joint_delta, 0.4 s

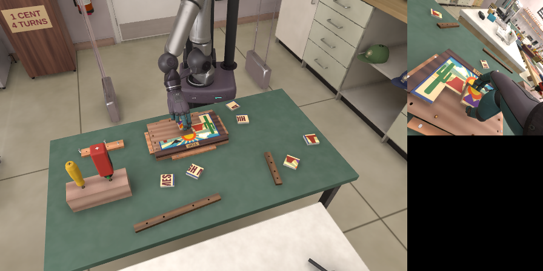R joints 56 -2 30 129 50 35 -82, 405 -67 904, 0 1 -100, 95 31 1, 43, tips 15 17 124, 24 75 125, 6 76 125, -10 42 56, -22 42 51. Torso joints 557. Base. Camera 1212 -4 1675, -69 1 -73, 2 100 0

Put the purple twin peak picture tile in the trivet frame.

R501501498504502494496485t500515497i499492499m499493499r500501499l501499500 B500500500
